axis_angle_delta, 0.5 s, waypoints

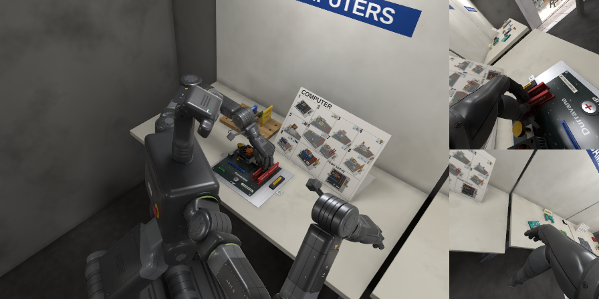R 340 -444 334, 0 0 -100, 100 0 0, 96, tips 15 -12 123, 21 106 124, 4 106 125, -13 107 122, -28 104 102. L 396 106 53, 5 -11 -99, -44 89 -12, 0, tips 15 -39 124, 24 -54 125, 7 -54 125, -10 -43 56, -22 -42 51. Base. Camera -128 -767 1110, 27 67 -69, 93 -37 1

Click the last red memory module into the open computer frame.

right position: 0.0 0.0 0.0; rotation: -0.38 -0.93 -0.01 0.1
left position: 0.0 0.0 -0.4; thumb: 0.7 -4.5 -3.0; index: -0.6 2.4 -1.4; middle: -0.2 2.3 -1.6; ring: 0.0 0.1 0.0; little: 0.1 0.0 0.0
base: 0.0 0.0 0.0
